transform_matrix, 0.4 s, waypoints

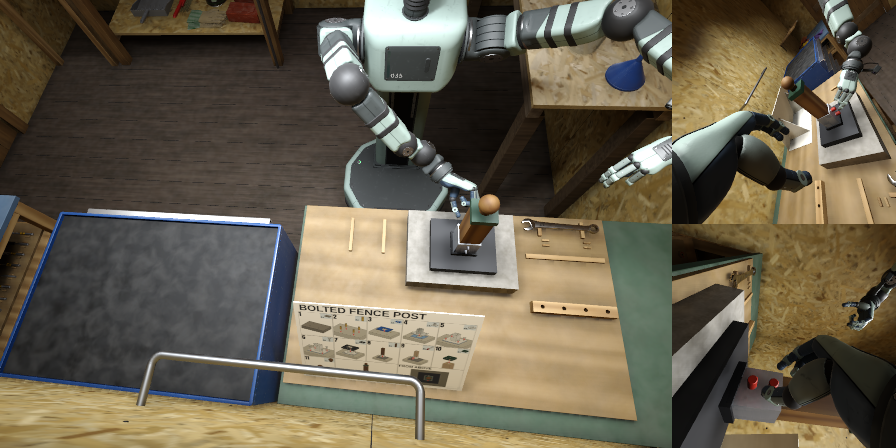R 509 172 160, 82 19 -54, 0 94 33, 18, tips 13 17 105, 13 57 105, 5 36 62, -8 34 56. L 507 436 373, 12 -22 -97, -47 84 -25, 57, tips 12 -5 104, 20 -74 105, 6 -74 105, -9 -33 55. Base. Camera 960 -53 1136, -38 -12 -92, -10 99 -9
right matrix: -0.570 0.004 0.822 0.509 0.276 0.943 0.186 0.172 -0.774 0.332 -0.538 0.160; gripper: 0.018; thumb: 0.013 0.017 0.105; index: 0.013 0.057 0.105; middle: 0.005 0.036 0.062; ring: -0.008 0.034 0.056
left matrix: -0.873 -0.474 0.119 0.507 -0.488 0.844 -0.222 0.436 0.005 -0.252 -0.968 0.373; gripper: 0.057; thumb: 0.012 -0.005 0.104; index: 0.020 -0.074 0.105; middle: 0.006 -0.074 0.105; ring: -0.009 -0.033 0.055
base: 0.000 0.000 0.000

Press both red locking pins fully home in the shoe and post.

right matrix: -0.570 0.004 0.821 0.509 0.276 0.943 0.187 0.173 -0.774 0.333 -0.539 0.161; gripper: 0.006; thumb: 0.012 0.024 0.105; index: 0.013 0.049 0.105; middle: 0.005 0.037 0.062; ring: -0.008 0.034 0.055
left matrix: -0.873 -0.473 0.118 0.507 -0.487 0.846 -0.218 0.437 0.003 -0.248 -0.969 0.373; thumb: 0.013 -0.004 0.104; index: 0.020 -0.075 0.105; ring: -0.009 -0.034 0.055
